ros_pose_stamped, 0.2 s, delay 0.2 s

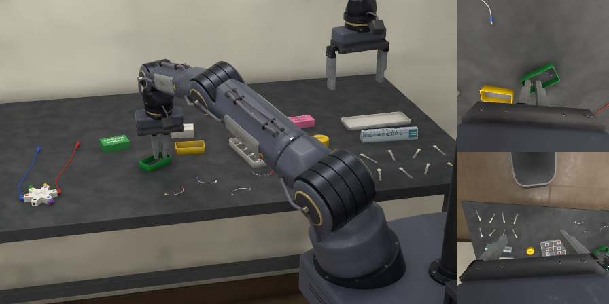R 443 -46 266, 0 0 -100, 0 100 0, 110. L 717 339 31, 18 -2 -98, 13 99 0, 10. Camera -953 762 856, 85 -31 -43, -35 -94 -1
right_pose: {position: {x: 0.4430, y: -0.0458, z: 0.2656}, orientation: {x: 0.000, y: -1.000, z: 0.000, w: 0.001}}
right_gripper: {position: 0.1100}
left_pose: {position: {x: 0.7167, y: 0.3387, z: 0.0308}, orientation: {x: 0.063, y: 0.994, z: -0.007, w: 0.091}}
left_gripper: {position: 0.0100}

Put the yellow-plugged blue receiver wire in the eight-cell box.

right_pose: {position: {x: 0.4431, y: -0.0457, z: 0.2655}, orientation: {x: 0.000, y: -1.000, z: 0.000, w: 0.001}}
left_pose: {position: {x: 0.7180, y: 0.3384, z: 0.0198}, orientation: {x: 0.063, y: 0.994, z: -0.007, w: 0.091}}
